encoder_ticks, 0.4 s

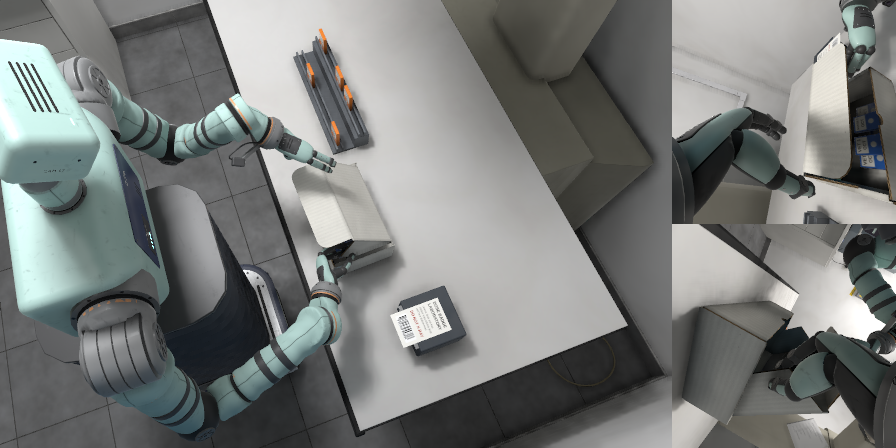R joints -1 17 -13 109 89 -57 -120, 426 -103 111, 88 31 -37, -32 95 3, 0, tips 13 31 104, 18 43 106, 4 44 104. L joints 16 9 -21 133 44 -106 19, 412 83 222, 38 8 -92, -68 70 -22, 70, tips 12 2 105, 18 -81 105, 4 -81 105. Torso joints 333. Base. Camera 279 -446 1217, 12 35 -93, 94 -34 -1
2034,2247,1902,3283,3060,1403,686,0,13,31,104,18,43,106,4,44,104,2229,2148,1807,3560,2550,836,2260,70,12,2,105,18,-81,105,4,-81,105,333,0,0,2048

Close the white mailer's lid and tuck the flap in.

2035,2247,1902,3282,3062,1402,686,0,15,36,103,17,38,104,4,44,104,2344,2081,1715,3454,2541,686,2584,70,13,1,104,18,-80,105,4,-80,105,333,0,0,2048
